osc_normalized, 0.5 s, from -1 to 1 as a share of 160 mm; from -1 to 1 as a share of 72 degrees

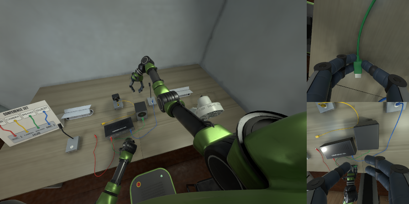R 723 -62 1117, -19 19 -96, -8 -98 -18, 26, tips 0 -22 146, 12 21 147, -12 21 146. L 391 86 766, -4 -1 -100, 98 18 -4, 9, tips 0 15 144, 12 -11 146, -12 -13 147. Base. Camera 107 -22 1710, 60 -18 -78, -28 -96 0

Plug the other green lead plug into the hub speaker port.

[0.000, 0.000, 0.000, 0.000, 0.000, 0.000, 0.58, 0.000, 0.000, 0.000, 0.000, 0.000, 0.000, 0.000, 0.000, 0.000, 0.005, -0.004, 0.143, 0.000, 0.000, 0.000, 1.00, 0.000, 0.000, 0.000, 0.000, 0.000, 0.000, 0.000, 0.000, 0.000, 0.000, 0.000, 0.000]
